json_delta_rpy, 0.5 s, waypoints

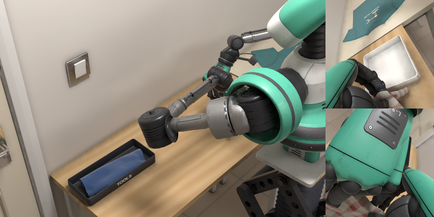R 404 -79 138, -1 0 -100, 3 100 0, 1, tips 17 28 124, 24 45 124, 6 44 124, -10 43 56, -22 42 51. L 317 -81 140, 0 0 -100, -18 98 0, 0, tips 15 -38 124, 23 -53 124, 6 -52 126, -10 -43 56, -22 -42 51. Base. Camera -503 1033 1227, 58 -53 -62, -69 -72 -3

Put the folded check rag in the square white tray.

{"right": {"position": {"x": -16.4, "y": -141.3, "z": -59.0}, "rotation": {"roll": 0.0, "pitch": 0.0, "yaw": 0.4}, "grip": 0.00, "thumb": {"thumb_x": 0.4, "thumb_y": 25.2, "thumb_z": -8.7}, "index": {"index_x": -4.3, "index_y": -8.6, "index_z": -4.2}, "middle": {"middle_x": -1.5, "middle_y": -8.7, "middle_z": -5.7}, "ring": {"ring_x": -0.5, "ring_y": -0.4, "ring_z": 0.1}, "little": {"little_x": 0.5, "little_y": -0.4, "little_z": 0.3}}, "left": {"position": {"x": -18.2, "y": -142.9, "z": -58.2}, "rotation": {"roll": -0.3, "pitch": -0.2, "yaw": 0.5}, "thumb": {"thumb_x": 3.3, "thumb_y": -25.7, "thumb_z": -11.0}, "index": {"index_x": -1.3, "index_y": 7.2, "index_z": -2.9}, "middle": {"middle_x": -1.6, "middle_y": 13.9, "middle_z": -7.4}, "ring": {"ring_x": -0.9, "ring_y": 0.2, "ring_z": 0.0}, "little": {"little_x": 0.3, "little_y": 0.0, "little_z": 0.0}}, "base": {"forward": 0.0, "left": -0.1, "turn_left": 0.0}}
